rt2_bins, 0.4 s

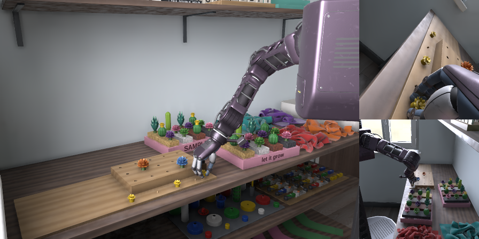R 369 -213 801, 7 -8 -99, 76 64 0, 9, tips 13 30 104, 20 50 105, 6 52 105, -8 34 51, -18 33 47. Base. Camera 198 674 1227, 26 -93 -26, -96 -27 -2

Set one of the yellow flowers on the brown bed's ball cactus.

0 128 128 136 128 128 128 255 128 128 128 128 128 128 128 128 128 128 129 127 128 129 127 128 128 128
